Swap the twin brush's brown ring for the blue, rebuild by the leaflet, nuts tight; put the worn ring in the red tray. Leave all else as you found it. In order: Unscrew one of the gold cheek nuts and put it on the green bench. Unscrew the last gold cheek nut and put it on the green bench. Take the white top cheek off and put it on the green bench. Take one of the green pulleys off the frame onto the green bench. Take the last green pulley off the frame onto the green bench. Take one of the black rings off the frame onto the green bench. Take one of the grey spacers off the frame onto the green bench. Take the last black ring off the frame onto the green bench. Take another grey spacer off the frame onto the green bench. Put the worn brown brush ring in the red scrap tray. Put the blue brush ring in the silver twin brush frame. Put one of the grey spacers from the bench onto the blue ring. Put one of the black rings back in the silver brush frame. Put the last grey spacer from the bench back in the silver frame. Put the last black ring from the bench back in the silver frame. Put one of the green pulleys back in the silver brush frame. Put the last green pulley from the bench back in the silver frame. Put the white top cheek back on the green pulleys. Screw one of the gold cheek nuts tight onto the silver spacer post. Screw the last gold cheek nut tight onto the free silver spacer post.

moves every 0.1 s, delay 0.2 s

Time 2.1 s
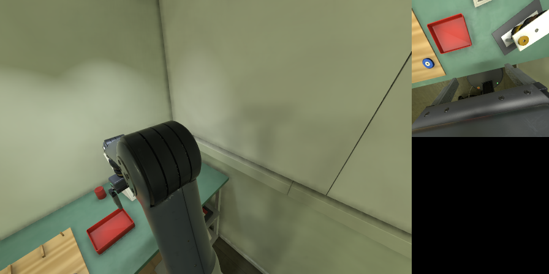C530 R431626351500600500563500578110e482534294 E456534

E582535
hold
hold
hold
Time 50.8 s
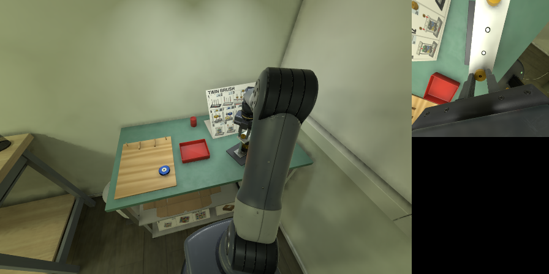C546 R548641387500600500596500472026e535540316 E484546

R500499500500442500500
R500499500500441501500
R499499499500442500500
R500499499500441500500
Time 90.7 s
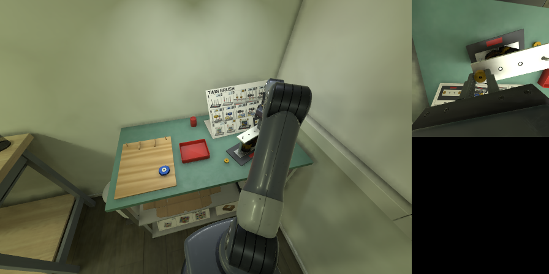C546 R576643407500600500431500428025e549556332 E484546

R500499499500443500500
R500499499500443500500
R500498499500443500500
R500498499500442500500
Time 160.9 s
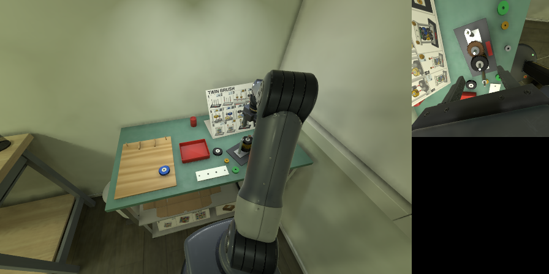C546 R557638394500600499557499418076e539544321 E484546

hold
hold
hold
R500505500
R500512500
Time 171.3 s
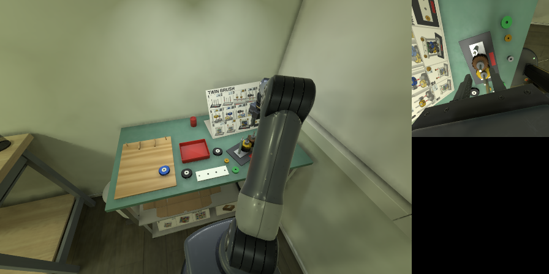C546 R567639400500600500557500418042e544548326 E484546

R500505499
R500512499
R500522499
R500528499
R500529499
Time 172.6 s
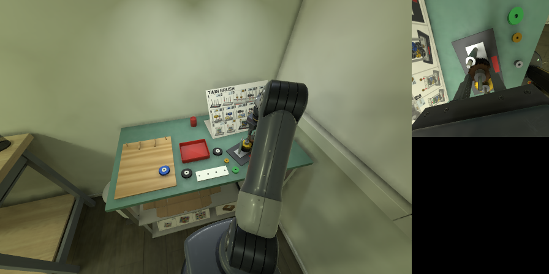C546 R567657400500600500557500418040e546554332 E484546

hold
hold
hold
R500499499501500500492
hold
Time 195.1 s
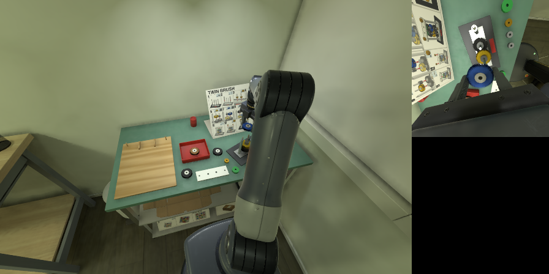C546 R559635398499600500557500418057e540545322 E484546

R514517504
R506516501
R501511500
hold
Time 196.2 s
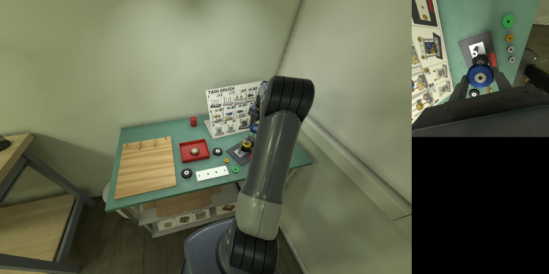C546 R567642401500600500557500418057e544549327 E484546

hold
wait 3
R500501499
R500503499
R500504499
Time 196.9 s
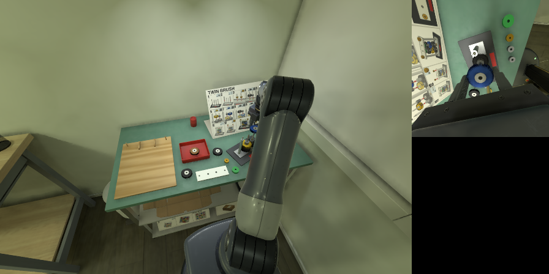C546 R566642400500600500557500418057e544549327 E484546

R500504499
R500504499
R500503499
hold
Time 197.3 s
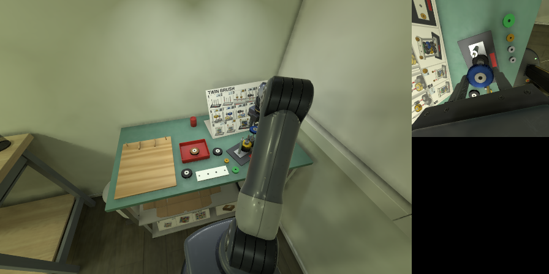C546 R567644400500600500557500418057e545550327 E484546

hold
hold
R500504499
R500509499
R500515499
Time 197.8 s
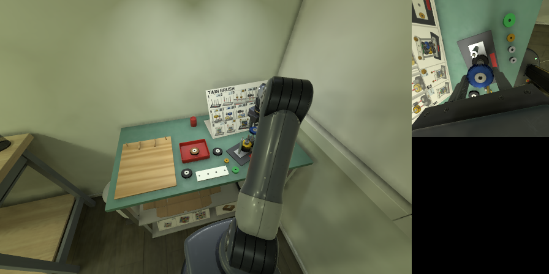C546 R567645400500600500557500418057e545550328 E484546

R500519499
R500521499
R500520499
R500516499
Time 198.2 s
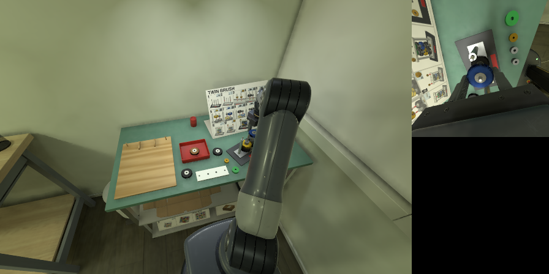C546 R567653400500600500557500418057e545553331 E484546

R499514499
R500509499
R500505499
hold
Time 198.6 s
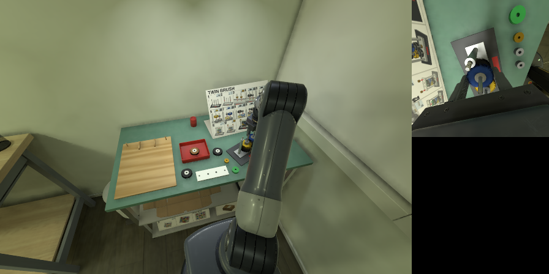C546 R566660400500600500557500418057e546555333 E484546

hold
hold
R500499499500500500516
hold
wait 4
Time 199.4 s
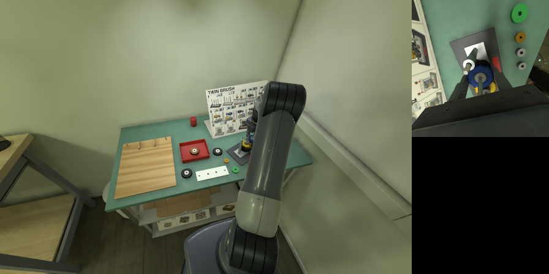C546 R566661400500600500557500418057e546555333 E484546

hold
hold
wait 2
R500493500
R500485500
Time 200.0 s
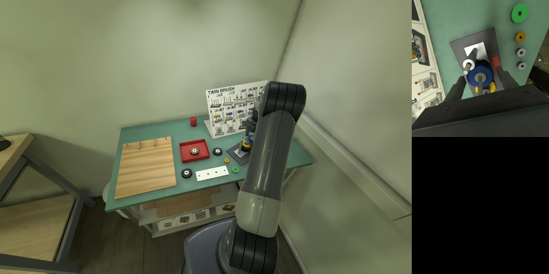C546 R566661400500600500557500418073e546555333 E484546

R500474499
R500464499
R500459499
R501458498500500500470
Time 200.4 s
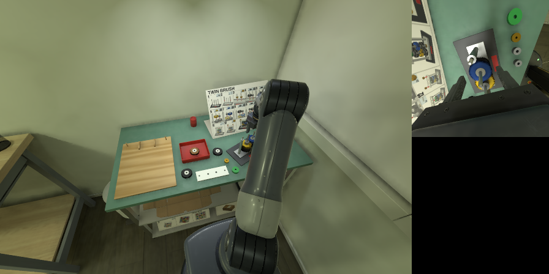C546 R566650400500600500557500418073e545552329 E484546

R506465491
R513475482
R521486470
R529495460
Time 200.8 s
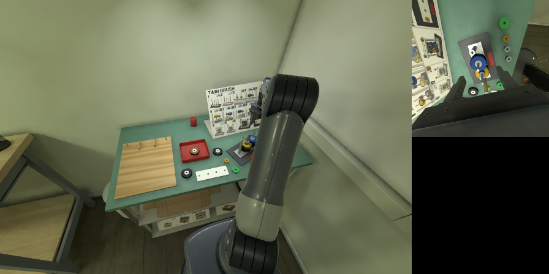C546 R569635397500600501557500418073e545546322 E484546

R531504458
R528512461
R520526471
R511537483
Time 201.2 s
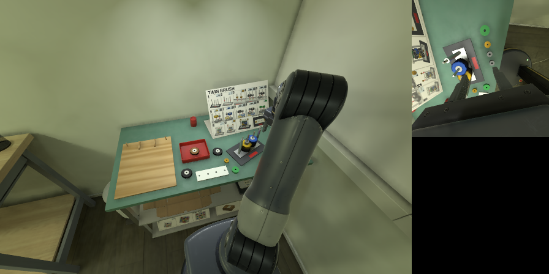C546 R583636379500600501558501418048e550539311 E484546

R505541493499501500500
R501537498
R500530499
R500521499
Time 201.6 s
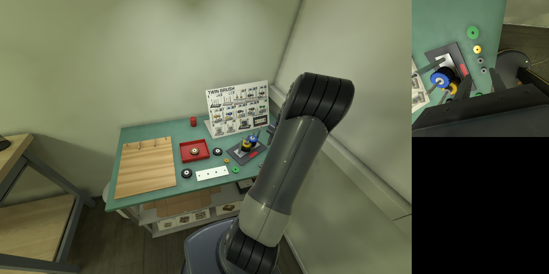C546 R586653374499600500557500418043e554543316 E484546

R500515499
R499514499
R499518500
R500521500
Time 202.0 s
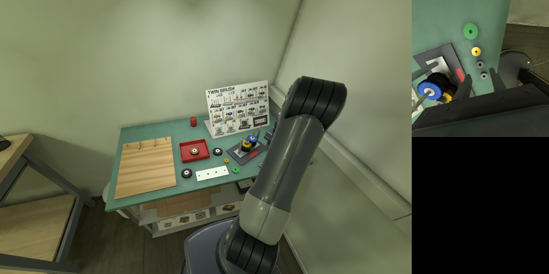C546 R585662375500600500557500417043e555547320 E484546

R500518499
R500511499
hold
hold
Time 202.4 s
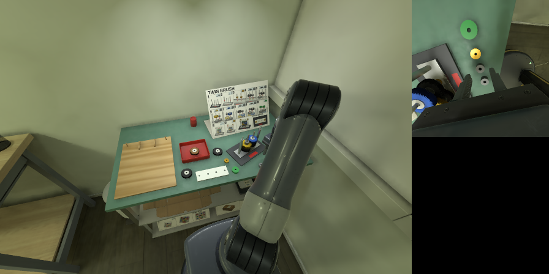C546 R585670375500600500557500418043e556551324 E484546

R500499500
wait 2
R500505499
R500512499
R500518500
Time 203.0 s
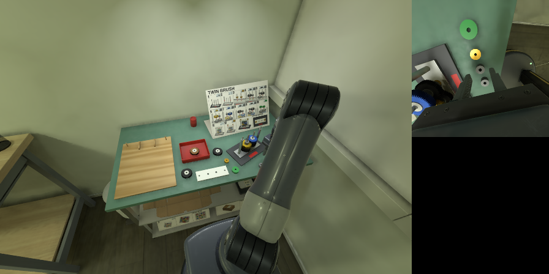C546 R585671375500600500557500418043e557551324 E484546

R499520500
R499516500
R500510499500500499475
hold
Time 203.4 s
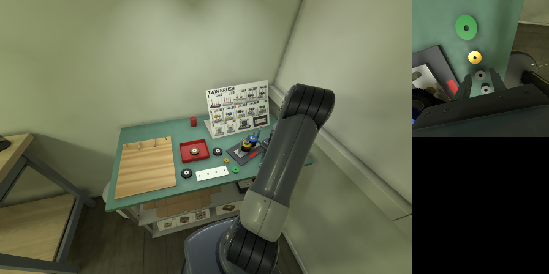C546 R585679375500600500557500417043e559555328 E484546

hold
hold
hold
hold
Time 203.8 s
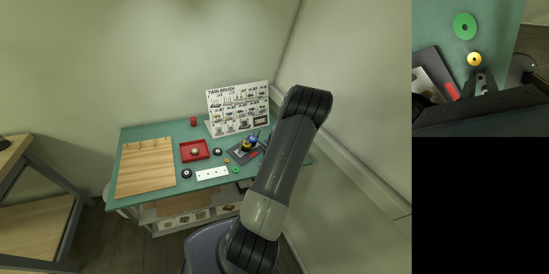C546 R585680375500600500557499418023e559556329 E484546

R500500499501500500492
hold
hold
hold
hold
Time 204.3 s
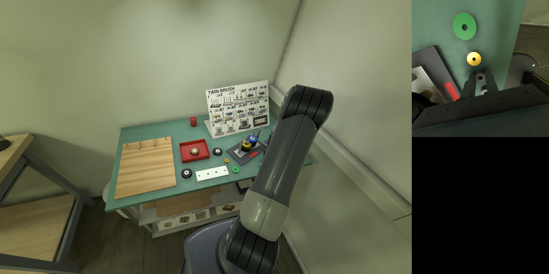C546 R585680375500600500557500417023e559556328 E484546

hold
R499493500
R499485500
R500473499
R500461499499500501500
R500449500
R500443500500500500500
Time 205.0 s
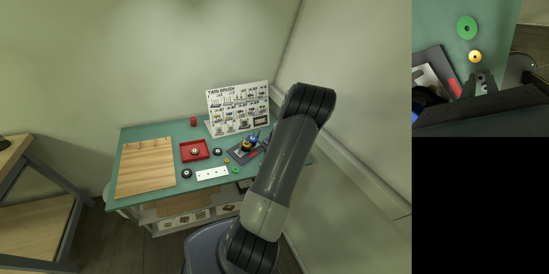C546 R585671375500600500557500418023e556550323 E484546

R499441501
R497445503
R491454512
R483467522
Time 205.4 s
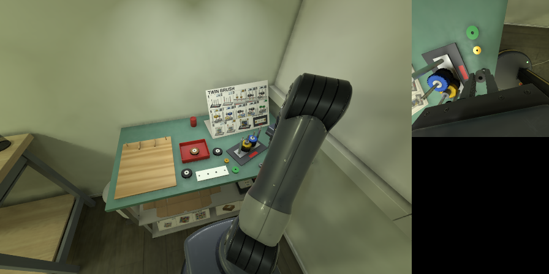C546 R584647376500600501556500417023e550541312 E484546

R475482533
R470494540500499500500
R472501539
R476504532
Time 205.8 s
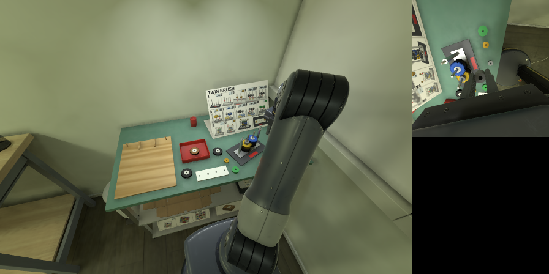C546 R577633386500600500557500418023e547542317 E484546

R483511522
R490518512
R496516505
R499511501
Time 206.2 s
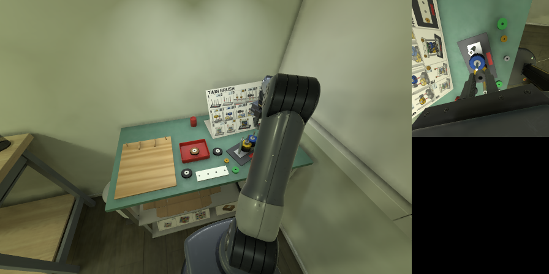C546 R567638400500600500557500418023e544548326 E484546

hold
R500501498
hold
hold
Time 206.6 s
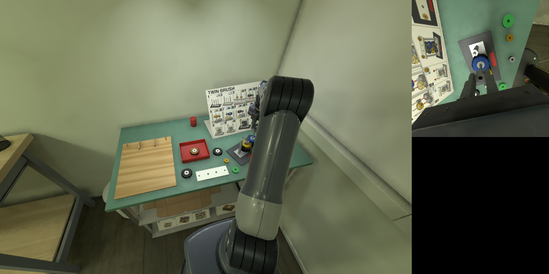C546 R566642401500600500557500418023e544549327 E484546

hold
R501500500
R501501499
R501503499
R500504499
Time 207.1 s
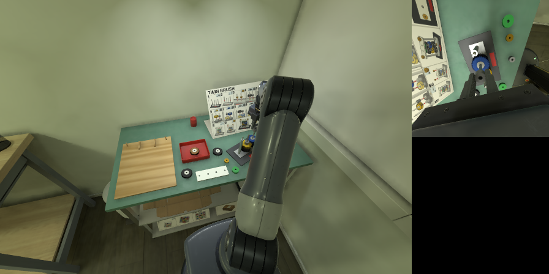C546 R567642400500600500557500418023e544549327 E484546

R500504499
R500504499
hold
hold
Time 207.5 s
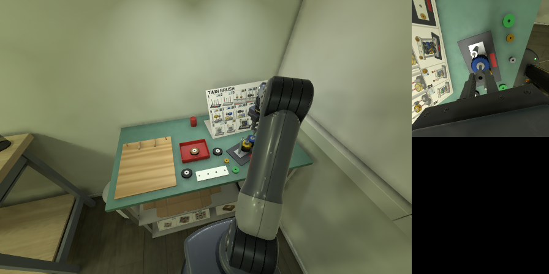C546 R567644400500600500557500418023e544550327 E484546

hold
R500505499
R500510499
R500516499
R500519499
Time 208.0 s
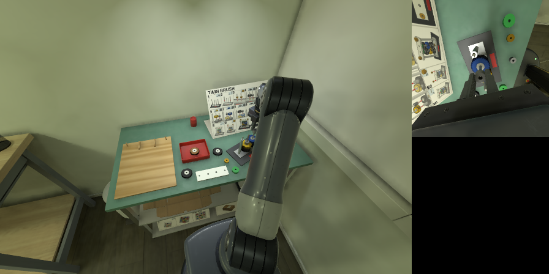C546 R567646400500600500557500418023e545551328 E484546

R500518499
R500515499
R500510499
R499505499
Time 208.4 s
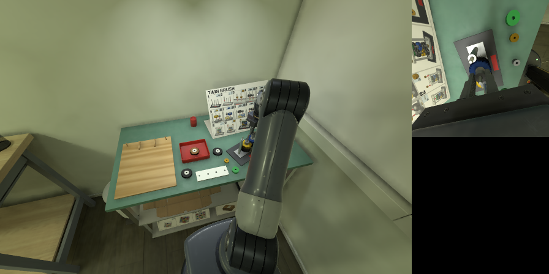C546 R567654400500600500557500418023e546553331 E484546

R499502499
hold
hold
R500500499500500500515
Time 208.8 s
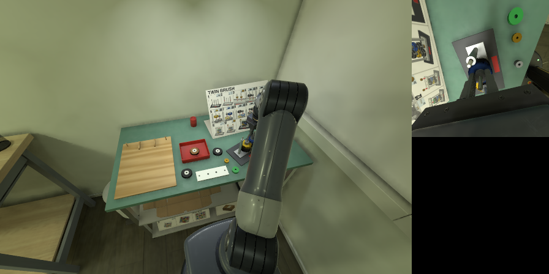C546 R567657400500600500557500418023e546554332 E484546

hold
hold
hold
hold
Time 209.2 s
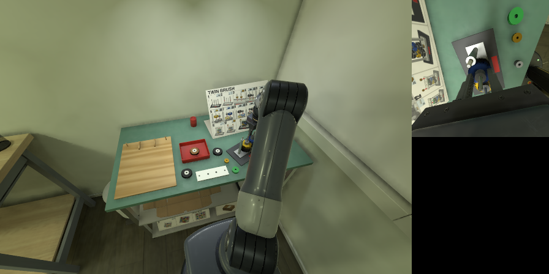C546 R567657400500600500557500418038e546554332 E484546

hold
R500492500
R500484500
R500472499
R499462499
R497459498
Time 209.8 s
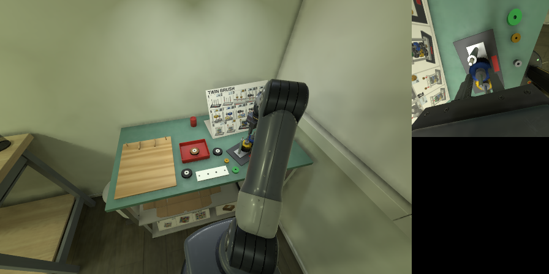C546 R567652400500600500557500418038e545552329 E484546

R492464495500500500538
R478475489
R464488482
R452496476
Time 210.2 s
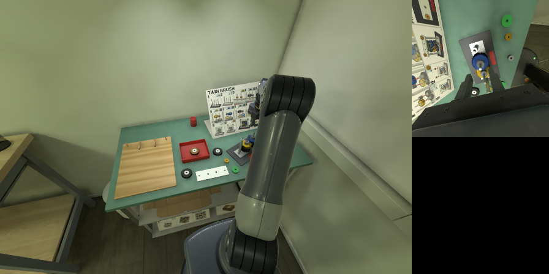C546 R564636399500600500557500418047e541545322 E484546

R446499474
R444502472
R446506473
R445512473
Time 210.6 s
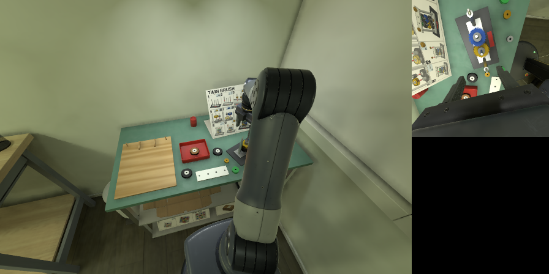C546 R539635388501600501557500418076e531538313 E484546

R445517473
R447521474
R448524474
R449526474
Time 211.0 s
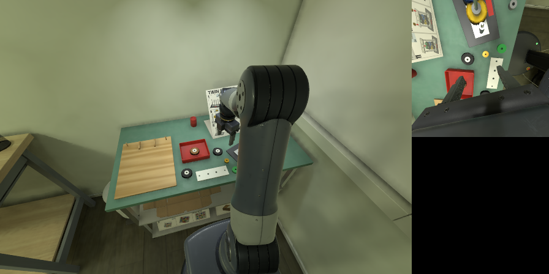C546 R518641378501600500557500418076e523535308 E484546

R450526475
R450526475
R453524477500501501500
R458523480
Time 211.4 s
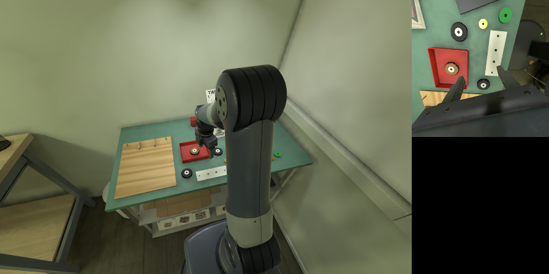C546 R495652367501600500557500418076e513537308 E484546

R466522483
R477523488
R486523493
R494518497
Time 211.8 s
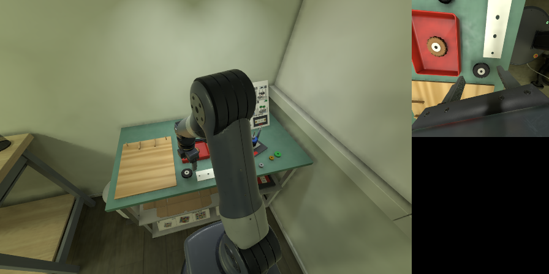C546 R478663359500600500557500417076e504541311 E484546

R499512499
R501506500
hold
hold
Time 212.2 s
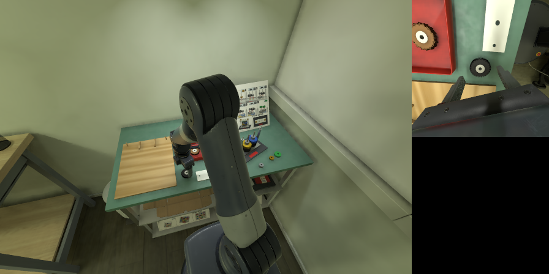C546 R475670358500600500556500417076e501544314 E484546

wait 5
R501499500
hold
hold
R501505499
R501512499
R501518499
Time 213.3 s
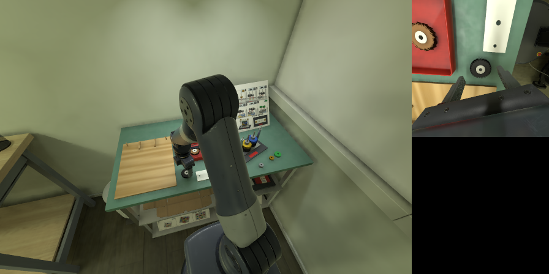C546 R475670358500600500557500417076e501544315 E484546

R501520500
R502516500
R501510500500500500475
R501504499
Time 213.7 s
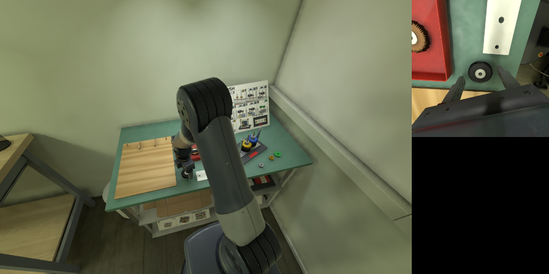C546 R475678358500600500557500418076e498548320 E484546

hold
hold
hold
hold
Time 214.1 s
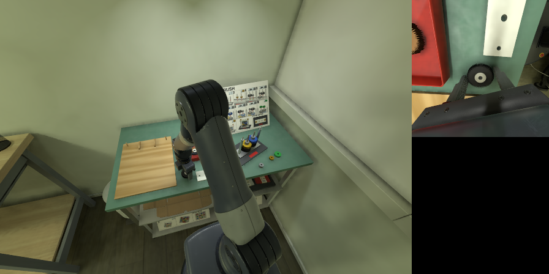C546 R476680358500600500557500418058e497549320 E484546

R501500500500500500492
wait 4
R500493499
R501485500
R507472502
R515464506
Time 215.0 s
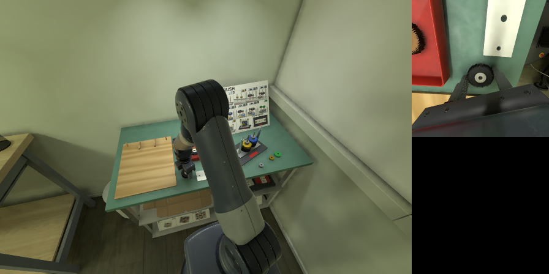C546 R475678358500600500556500417057e498547319 E484546

R529462512
R541466518
R548468522
R550469523
